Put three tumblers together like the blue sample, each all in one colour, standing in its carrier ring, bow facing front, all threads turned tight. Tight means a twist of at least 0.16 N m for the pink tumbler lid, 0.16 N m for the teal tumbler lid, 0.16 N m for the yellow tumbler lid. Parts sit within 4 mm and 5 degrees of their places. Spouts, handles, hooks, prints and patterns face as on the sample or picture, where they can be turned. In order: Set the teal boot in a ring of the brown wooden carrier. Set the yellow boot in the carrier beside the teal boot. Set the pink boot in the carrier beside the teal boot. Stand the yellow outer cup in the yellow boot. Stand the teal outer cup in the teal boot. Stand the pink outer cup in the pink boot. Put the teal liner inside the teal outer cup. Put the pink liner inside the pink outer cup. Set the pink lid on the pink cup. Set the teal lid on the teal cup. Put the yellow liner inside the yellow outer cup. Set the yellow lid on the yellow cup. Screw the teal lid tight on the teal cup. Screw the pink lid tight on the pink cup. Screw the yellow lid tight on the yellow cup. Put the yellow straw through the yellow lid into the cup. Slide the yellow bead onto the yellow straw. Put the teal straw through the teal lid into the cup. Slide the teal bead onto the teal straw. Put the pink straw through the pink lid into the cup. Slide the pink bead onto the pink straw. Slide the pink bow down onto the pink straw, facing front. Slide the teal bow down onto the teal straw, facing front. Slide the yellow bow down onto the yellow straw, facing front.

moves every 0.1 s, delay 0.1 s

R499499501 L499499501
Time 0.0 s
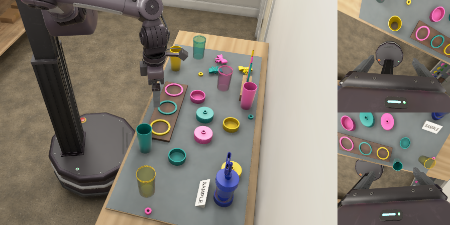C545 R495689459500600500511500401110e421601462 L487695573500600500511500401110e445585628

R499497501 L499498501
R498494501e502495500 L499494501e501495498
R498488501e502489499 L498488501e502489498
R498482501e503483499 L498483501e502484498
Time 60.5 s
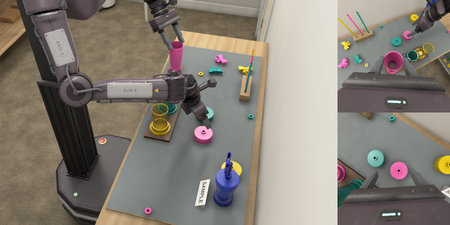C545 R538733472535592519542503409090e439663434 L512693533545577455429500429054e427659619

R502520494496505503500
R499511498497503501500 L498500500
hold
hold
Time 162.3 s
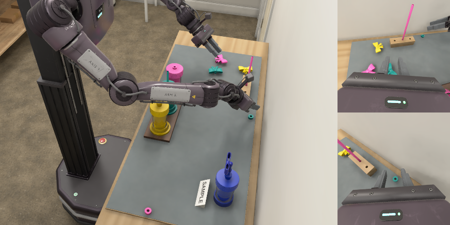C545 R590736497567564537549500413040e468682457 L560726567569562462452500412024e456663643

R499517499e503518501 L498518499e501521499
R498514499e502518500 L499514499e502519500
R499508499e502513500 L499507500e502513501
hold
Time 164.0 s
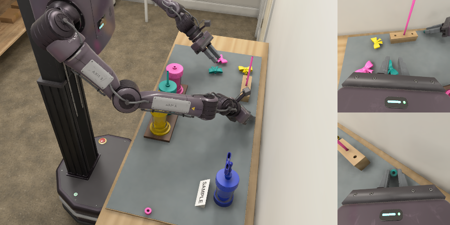C545 R590752497567564537549500413020e469692458 L560734567569562462452500412024e456672643

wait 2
R498498499 L499498500
R498494499e503493501 L499494500e501497499
R498488499e503486501 L498488499e501490499
R499481500e503480502 L498482499e501484499
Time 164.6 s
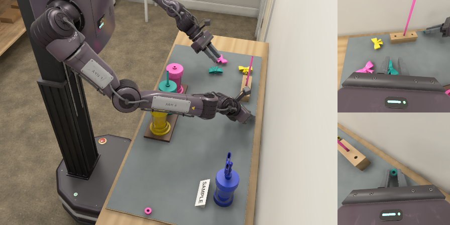C545 R590750497567565537549500413019e469691458 L560732567569562462452500412024e456671643

R498476500e502478501 L498477500e501481499
R498473500e502477500 L499473500e501479500
R498475499e502477500 L499474499e501480500
R499478499e503477501 L499478499e501481499
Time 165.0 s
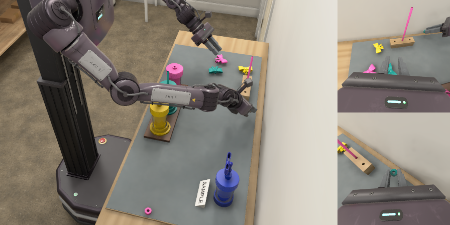C545 R590740497567564537549500413019e469683458 L560722567569561462452500412024e456662644

R499479499e503478502 L499479500e501482499
R499481499e503478502 L499481500e500483498
R498481500e503478502 L498481499e500483498
R498478500e502478501 L498478499e501482499
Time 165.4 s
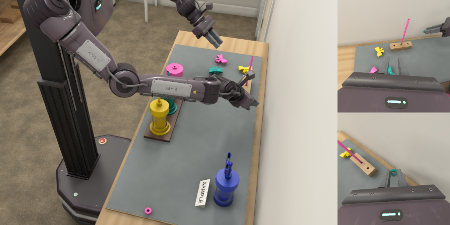C545 R590731497567565537549500413019e469674458 L560713567569562462452500412024e456653644

R498478499e502478501 L498478499e501482499
R498480498e503477501 L498480500e501483498
R498480499e503477501 L499480500e501482498
R499478500e503477502 L499479500e501482499
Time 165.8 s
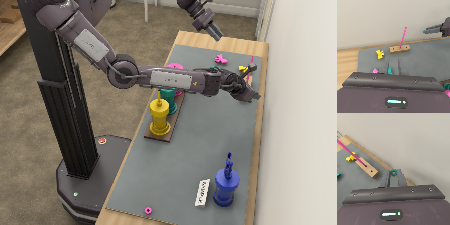C545 R590722497567565537549500413019e469665458 L560704567569562462452500412024e456644644

R499479500e503477502 L499480500e501483498
R498484499e504477503 L498484499e500485497
R498490499e504481503 L498490499e500491497
hold
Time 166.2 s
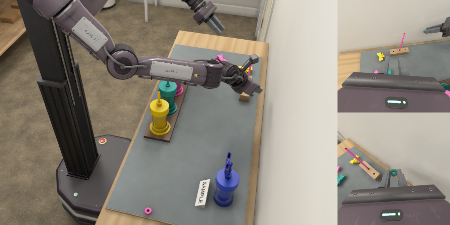C545 R590714497567565537549500413019e469656458 L560697567569562462452500412024e456636643

hold
hold
hold
hold
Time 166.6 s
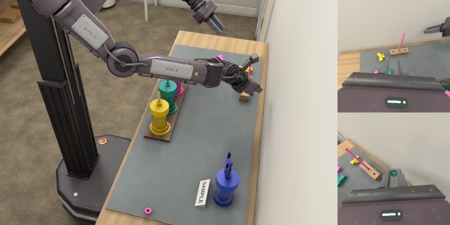C545 R590714497567565537549500413019e469654458 L560696567569562462452500412024e456635643

R495490499 L500491497500500500504
R490481500 L503485493501499502500
R479474501 L509486483502498504500
R468471503500501499500 L516490473503498505500
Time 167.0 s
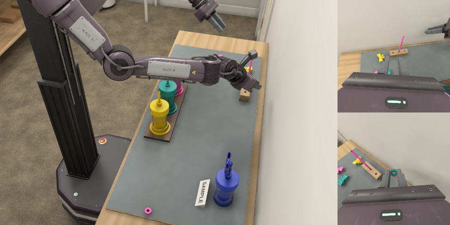C545 R588709497567565537549500413019e467656456 L562693565568563463453500412024e457635643

R460473504500502499500 L522497467503498506500
R455477505 L524505465504497507500
R452482505501501500500 L524513466504497507500
R451485506 L524517468503498506500
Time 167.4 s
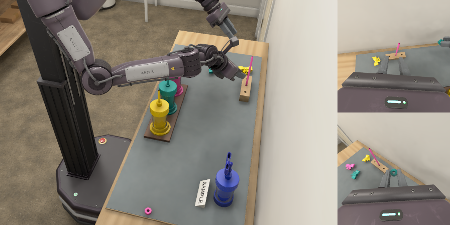C545 R570698499568564536547499412019e451665451 L572694551563571469456499410028e470648629

R450487507500501500500 L520520474503498505500
R450489506500502500500 L516519481503498504500
R449492506 L510516489502498503500
R448494507500501500500 L505511495501499502500
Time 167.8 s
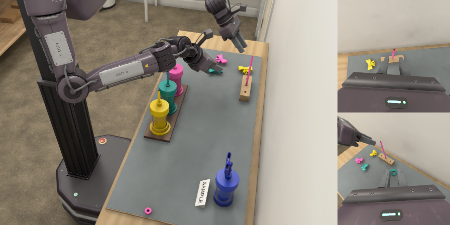C545 R548693501569564534545500411019e432670446 L582703541558577474459500409028e482654613

R449495507 L502505499
R450497507500502500500 L500501500
R450500506
R451502506500501500500
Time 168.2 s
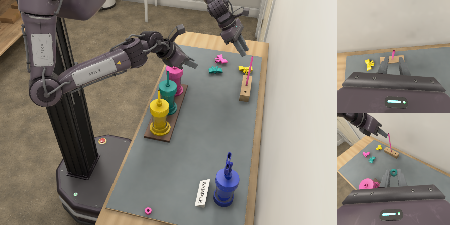C545 R526691503569564533543500410019e413669441 L583705540557578475459500409028e484655610

R458504505500501500500
R466506504
R475507503499501499500
R482508502
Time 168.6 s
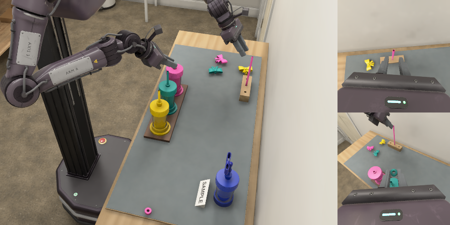C545 R509693505570564532542500409019e399663434 L583705540557578475459500409028e484655610

R489509501500501500500
R493509501
R496505501
hold
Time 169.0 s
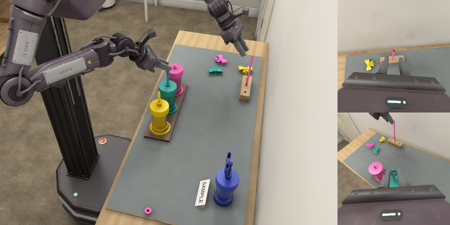C545 R505697505570564531541499409019e395661433 L583705540557578475459500409028e484655610

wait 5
R499500501 L500499500
hold
hold
hold
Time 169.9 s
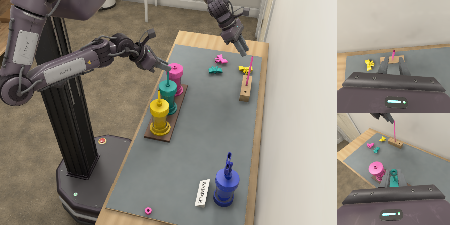C545 R505697505570564531541499409019e394661433 L583705540557578475459500409028e484655610

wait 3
R497501500500500499500
R496503500
R497503500
R498503499
R499503499
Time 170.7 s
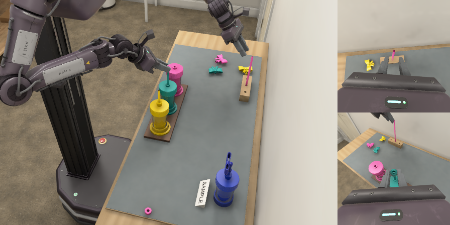C545 R504699505571564531541499409019e394660433 L583705540557578475459500409028e484655610

R499503500
R499503500
R499502500
R499501500
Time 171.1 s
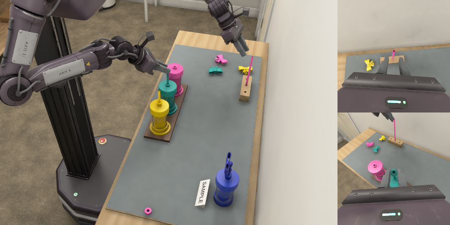C545 R504700505571564531541499409019e394660433 L583705540557578475459500409028e484655610

hold
hold
R499509500 L503505498
R499520500 L508512496
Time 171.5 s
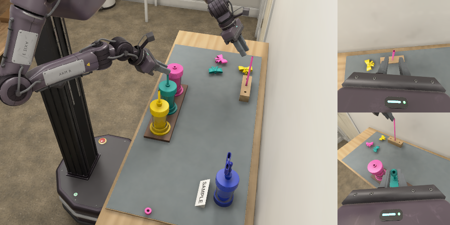C545 R504701505571564531541499409019e394660433 L583705540557578475459500409028e484655610

R499527500 L512517494
R499528500 L513517494501500500472
R499523500 L510514495
R498515500 L506510496
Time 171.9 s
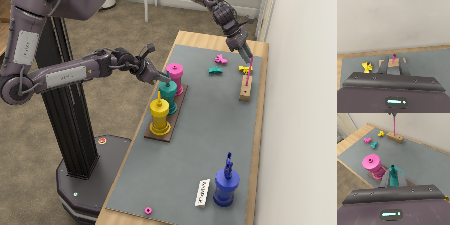C545 R504713505571564531541499409019e394662435 L589713538557579475459500409028e487655605

R498507500 L502505498
hold
hold
R499500500500499500500
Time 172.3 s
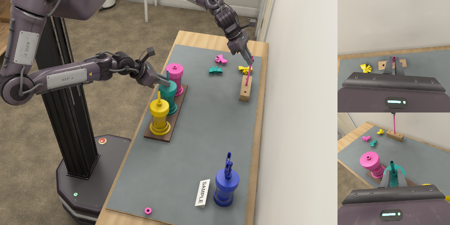C545 R504715505571563531541499409019e394662435 L590715537557578475459501409006e488655602

L499499500
hold
R499500500500500500514 L499497500
L499489500
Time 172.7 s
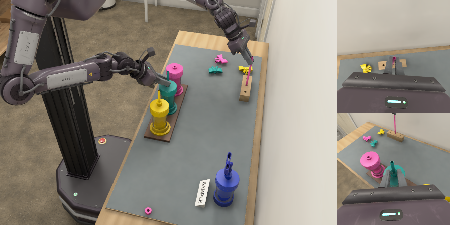C545 R504715505571563531541499409019e394662435 L590715537557578475459501409006e488655602

L498478500
L496465500500503501500
L491456500501507502500e507491507
R499499500 L480453500501511502500e506490510
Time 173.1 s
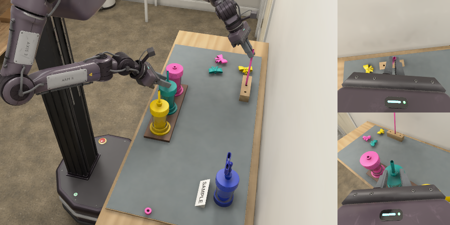C545 R504716505570564531541499409033e394662435 L589704537555579473456500410006e489654604

L469457499501514502500
L460464499501514502500
R497498499 L454469498501515502500
R492493497 L451473498501515501500
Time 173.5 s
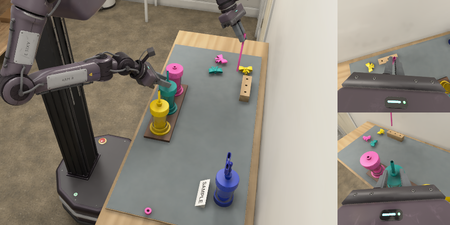C545 R504716505571563531541499409033e394662435 L575686536548580464440501420006e489651609

R484488494500501500500 L449477498501515501500e497485525
R474487492500505502500 L447480498500515501500e499473535
R465488490500509505500 L446482499500515501500e498467537
R459492484501512507500 L444485499499515501500e494467535
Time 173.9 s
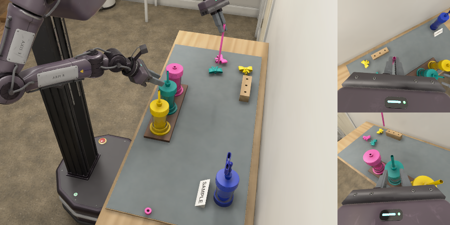C545 R496711502570565528537500407033e389658432 L554676535539581456424501436006e486645621

R457497474501515507500e474476491 L443488498499515501500e489474529
R462502463501517507500 L444491497498515501500
R470506456501517507500 L446494497498515500500
R477510452500517506500 L451498498498514500500
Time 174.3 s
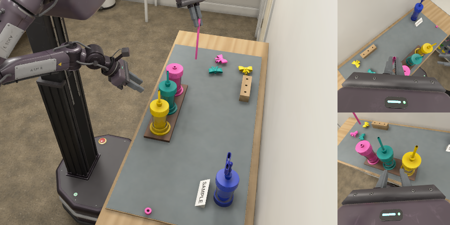C545 R479710489567573513515505401033e378647428 L530671534528580447411500454006e481634634

R482513450500518506500 L458501499499511500500e483491514
R488515449500518505500 L468504499499509500500e485495510
R492517449500518505500 L477507499499507500500e488495509
R496519449500518505500 L485509499499505500500e492496506
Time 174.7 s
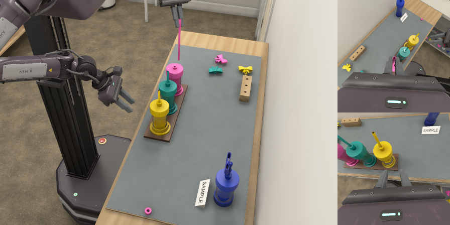C545 R473716467562578496488505401033e375637421 L514672533519579442405500469006e473629641

R500520451499518504500 L491508500499503499500e493498504
R505522452499518503500 L496505500
R508523455499518502500
R510523461499516502500 L499500501
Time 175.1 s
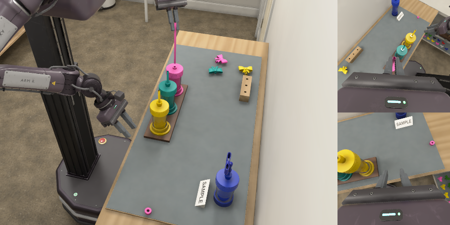C545 R474726445554581479461503408033e377637419 L511675533518578440404501472006e470628642

R512522468499514501500
R511517478499511501500
R508511487499507501500
R503505494
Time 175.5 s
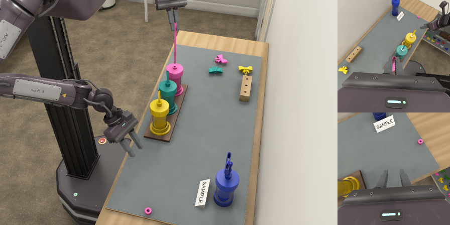C545 R480735433548582468444501417033e379646424 L511675533518578440404501472006e470628643

hold
hold
hold
hold
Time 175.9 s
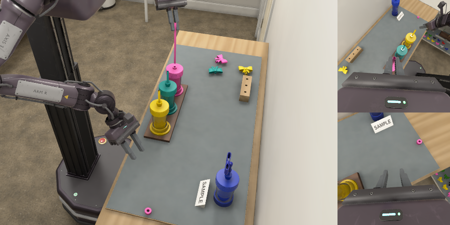C545 R480736432547582467443501418033e380647425 L511675533518578440404501472006e470628643

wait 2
L499502499500500501500
L499505498
L499506499501500500500
L499505500
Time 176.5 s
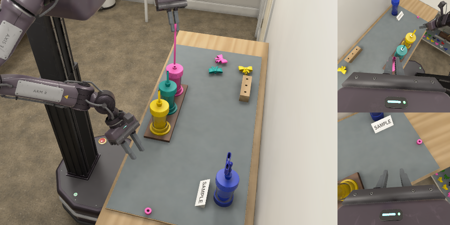C545 R480736432547582468443501418033e380647425 L511676533517578440404500472006e470629642

L499505501
L499506501
L499506501
L499505500
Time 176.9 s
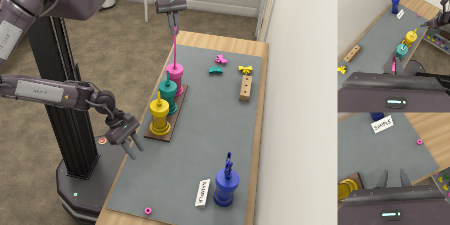C545 R480736432547582468443501418033e380647425 L511679533517579441404500472006e470630642

L499503500
hold
hold
L499510501
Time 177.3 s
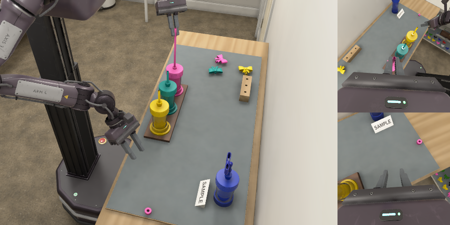C545 R480736432547582468443501418033e380647425 L511681533517579441404500472006e469631642

L499521501
L499531500
L499537500
L499541500
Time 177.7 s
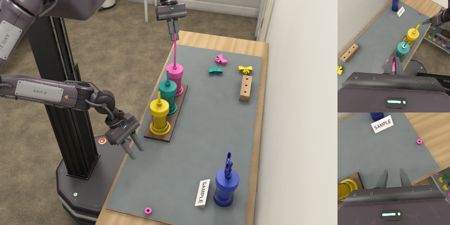C545 R480736432547582468443501418033e380647425 L511688533517579441404500472006e467633641

L499540501
L499535501
L498528501
L498521501
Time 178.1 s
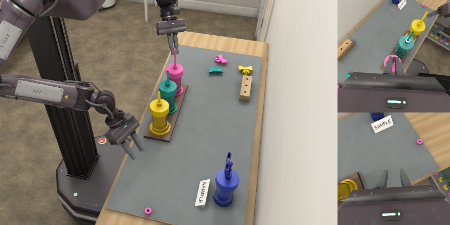C545 R480736432547582468443501418033e380647425 L511704533517579441404500472006e463639639

L499515500
L499508500
hold
L499502501
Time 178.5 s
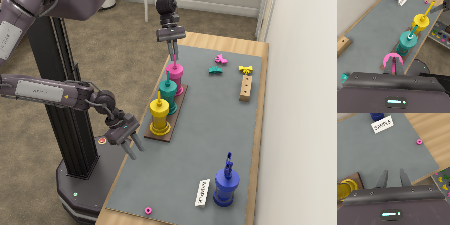C545 R480736432547582468443501418033e380647425 L511710533517579441404500472006e462641638

hold
R500498499500501500507 L499502501500500500518
R501490495 L499501500
R502483488499501499500 L499500500
R505483472498502498500e499486487
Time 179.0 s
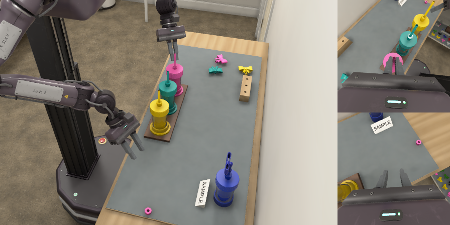C545 R481734431547582467442501419033e380647425 L511710533517579441404500472007e462641638

R509487457498502498500
R511494448499502498500 L499499499
R510502447499503498500
R510509448498503498500
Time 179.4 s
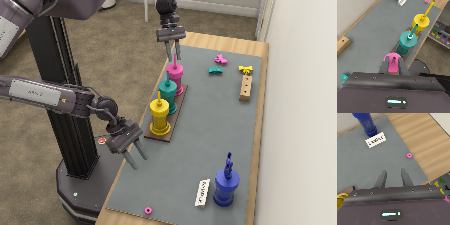C545 R485729414548580464440500420040e380642420 L511710533517579441404500472024e462641638

R510516451498502498500 L499498502
R509523458499502498500e519513499 L497492507
R506527468499502499500e520515501 L497485513500499500500
R503524481499502499500e515514504 L502481521502495503500
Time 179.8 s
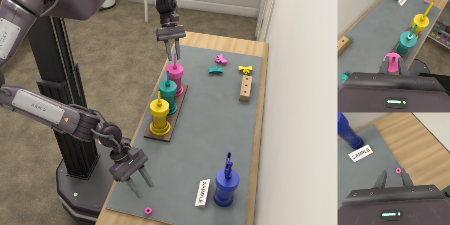C545 R490736392549578460437500423040e386646420 L511709533517579441404500472024e461639639

R501517493499501499500 L508482528503490507540
R500508499 L520489534504484510540
L530498536506480512540
L537505536506478513540
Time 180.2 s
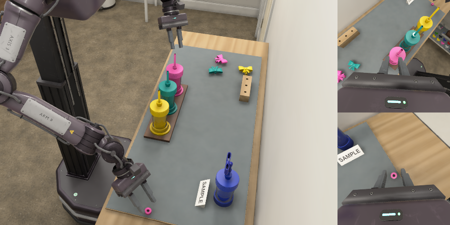C545 R491744387549577459435500424040e391650421 L515702545518583447410493458024e463629644

R499500501 L538509534506478512540
L538511533506477511534
L538513532507476510500
L537516532507476508500
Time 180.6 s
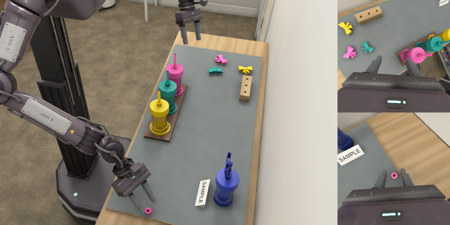C545 R491744387549577459435500424040e391650421 L531705560518590460432482429076e468632641

L537518531506476507500
L536520530506476507500
L536522528507476506500
L535525527507475505500
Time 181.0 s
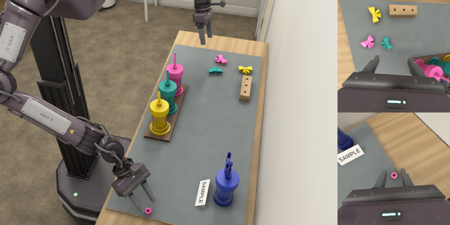C545 R491744387549577459435500424040e390650421 L548713574518595476465483408081e476639634

L533527527506475504500
L530532525506475502500
L527535522507475501500
L520537517507477501500
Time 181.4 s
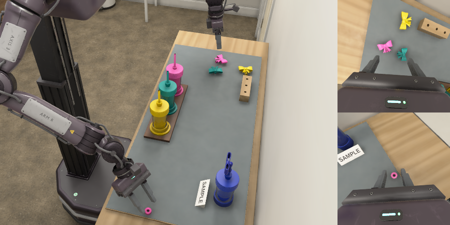C545 R491744387549577459435500424040e390650421 L563726586517598491503490400081e484644623

L514535512506480500500
L507527508504485499500
L502518504503490499500
L500508502502495499500
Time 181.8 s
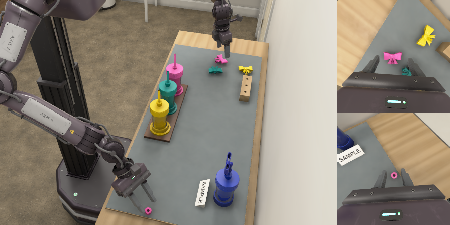C545 R491744387549577459435500424040e390650421 L570741592516599504533499405081e490649612

L499502501
hold
hold
R499508501
